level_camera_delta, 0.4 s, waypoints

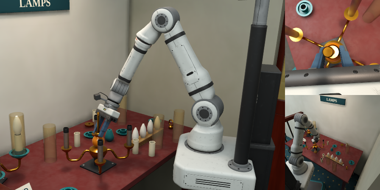R -172 643 1445, -39 86 -32, -63 0 77, 33. Camera 809, 1 30 95, 100 -4 0

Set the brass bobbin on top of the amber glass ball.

R501499500500500500515
